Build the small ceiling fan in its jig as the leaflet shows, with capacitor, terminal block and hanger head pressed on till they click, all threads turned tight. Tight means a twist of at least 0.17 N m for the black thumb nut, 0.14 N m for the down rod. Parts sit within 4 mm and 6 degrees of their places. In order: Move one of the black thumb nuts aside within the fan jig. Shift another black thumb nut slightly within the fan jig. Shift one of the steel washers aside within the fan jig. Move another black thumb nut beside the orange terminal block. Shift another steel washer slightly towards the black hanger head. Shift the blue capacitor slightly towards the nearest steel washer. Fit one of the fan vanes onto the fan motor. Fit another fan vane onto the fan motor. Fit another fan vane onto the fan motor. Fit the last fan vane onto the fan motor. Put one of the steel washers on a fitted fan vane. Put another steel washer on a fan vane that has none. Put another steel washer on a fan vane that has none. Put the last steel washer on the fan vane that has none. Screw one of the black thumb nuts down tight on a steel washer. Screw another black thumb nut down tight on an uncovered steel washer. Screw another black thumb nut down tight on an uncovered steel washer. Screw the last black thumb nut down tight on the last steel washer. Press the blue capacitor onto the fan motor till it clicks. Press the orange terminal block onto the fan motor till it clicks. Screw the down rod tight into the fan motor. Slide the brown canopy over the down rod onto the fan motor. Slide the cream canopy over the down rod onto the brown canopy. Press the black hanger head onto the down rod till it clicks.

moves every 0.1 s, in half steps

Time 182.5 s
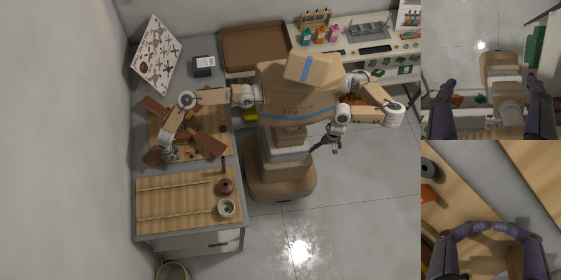C563 R417937444500600500438500421006t500487630i500510630e450843482 L621902438500600500401500488126t500575646i500426647e673824441

hold
hold
R503498503
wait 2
R503494503
R503490503
R502486504
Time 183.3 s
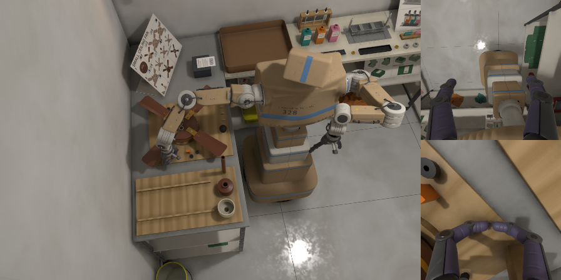C563 R417937444500600500438500421006t500487630i500510630e450843482 L621902438500600500401500488126t500575646i500426647e673824441

R502478504
R503462503
R505444504
R505416504e510452501
R503396505e518432500
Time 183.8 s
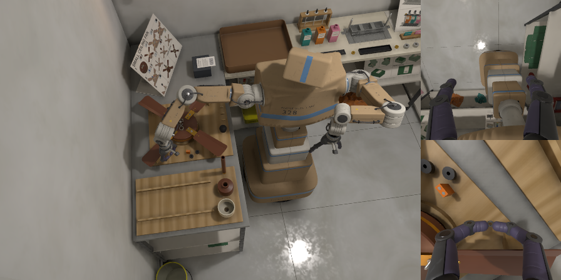C563 R417922444500600500438500421006t500487630i500510630e451836483 L621902438500600500401500488126t500575646i500426647e673824441

R504412522500496500500e519434509
R502440547500490500500
R500458582500480500500
R498468615501472498500
R499478629501468498500
